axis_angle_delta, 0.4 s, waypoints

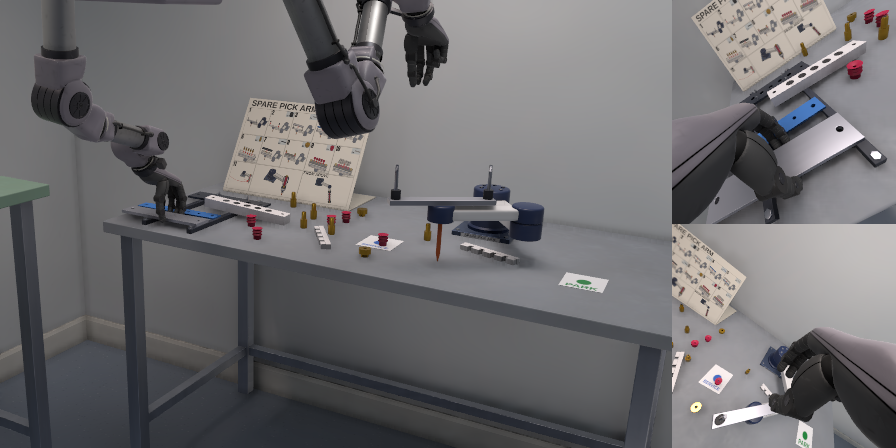R 480 -321 409, 1 0 -100, 100 -1 1, 32, tips 15 23 124, 23 71 125, 5 71 125, -11 40 66, -27 37 59. L 441 310 23, -1 -10 -99, -100 -1 1, 48, tips 15 -14 124, 23 -78 126, 5 -78 125, -13 -77 122, -34 -75 109. Base. Camera -1060 -902 564, 86 42 -28, 45 -89 3

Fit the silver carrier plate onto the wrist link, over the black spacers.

right position: 0.0 0.0 0.0; gripper: 3.2; thumb: 0.0 -0.1 0.0; index: 0.0 -0.1 0.0; middle: 0.0 0.0 0.0; ring: 0.0 0.1 -0.1; little: 0.0 0.0 0.0
left position: 0.0 0.0 0.0; gripper: 2.9; thumb: 0.3 -4.1 -1.3; index: -0.2 2.3 -0.5; middle: 0.0 1.3 -0.4; ring: 0.0 0.6 -0.1; little: 0.1 0.4 0.0
base: 0.0 0.0 0.0
